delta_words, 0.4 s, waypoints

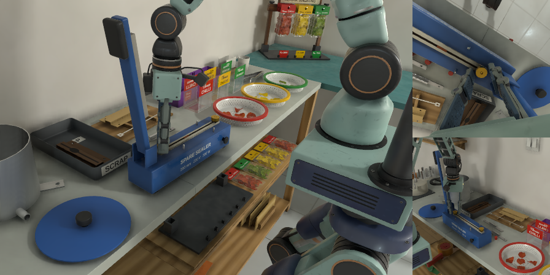R -77 421 726, -4 100 -5, 17 -4 -98, 34. Base. Camera 1307, 3 49 87, 100 -7 0

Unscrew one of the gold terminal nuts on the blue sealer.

R tipnear 2 cw 50 tipright 2 B500500500
